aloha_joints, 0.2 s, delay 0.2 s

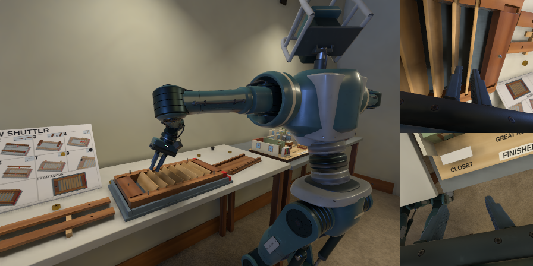R joints 74 89 -76 126 -92 89 32, 329 -374 162, 0 0 -100, 10 -100 0, 63. L joints 84 87 -102 111 -122 86 30, 352 526 96, -1 46 -89, 0 89 46, 16. Torso joints 424. Base. Camera -391 695 388, 87 -45 -19, -46 -89 0
[1.459, 1.514, -1.779, 1.946, -2.122, 1.509, 0.525, 0.14, 1.296, 1.546, -1.326, 2.198, -1.599, 1.552, 0.552, 0.57, 0.424, 0.000, 0.000, 0.000]

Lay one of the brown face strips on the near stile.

[1.461, 1.589, -1.724, 1.999, -2.037, 1.323, 0.005, 0.14, 1.296, 1.546, -1.326, 2.198, -1.599, 1.552, 0.552, 0.57, 0.424, 0.000, 0.000, 0.000]
